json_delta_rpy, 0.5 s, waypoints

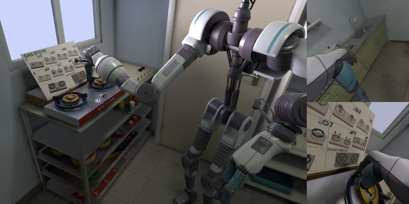R 508 -762 140, -2 -7 -100, -26 -96 7, 1, tips 21 46 153, 29 67 155, 5 68 154. L 520 422 292, 0 0 -100, -100 0 0, 119, tips 22 14 152, 30 -130 154, 6 -130 154. Base. Camera 956 575 755, -53 -68 -50, -81 58 7

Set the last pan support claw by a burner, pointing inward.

{"right": {"position": {"x": 0.1, "y": -1.9, "z": -11.6}, "grip": 0.00, "thumb": {"thumb_x": 2.3, "thumb_y": 20.1, "thumb_z": -7.1}, "index": {"index_x": -0.5, "index_y": -14.7, "index_z": -5.9}, "middle": {"middle_x": 0.6, "middle_y": -6.6, "middle_z": -3.0}}, "left": {"position": {"x": 0.0, "y": 0.0, "z": 0.1}}}
